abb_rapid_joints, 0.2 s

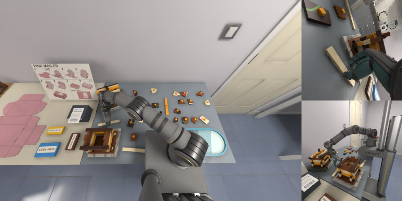R joints -54 72 2 49 -147 -78 23, 265 470 37, -2 31 -95, -97 -23 -5, 27, tips 13 20 105, 18 59 106, 3 59 105. Torso joints 587. Base. Head 0 58. Camera 8 160 744, 53 0 -85, 0 -100 0
MoveAbsJ [-54.1,72.2,2.4,48.8,-147.5,-78.5,23.2], vmax, fine, tool0;
g_MoveTo 27.3;
Set_thumb [12.9,19.5,104.8];
Set_index [17.6,59.4,105.5];
Set_middle [3.4,59.4,105.0];
Set_torso [586.7];
Set_base [0.0,0.0,0.0];
Set_head [0.0,58.1];

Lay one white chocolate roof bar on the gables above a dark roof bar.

MoveAbsJ [-56.0,75.6,-1.6,45.8,-143.4,-78.6,22.3], vmax, fine, tool0;
g_MoveTo 22.5;
Set_thumb [12.9,23.5,104.8];
Set_index [17.6,55.4,105.5];
Set_middle [3.4,57.4,105.0];
Set_base [0.1,0.0,0.0];
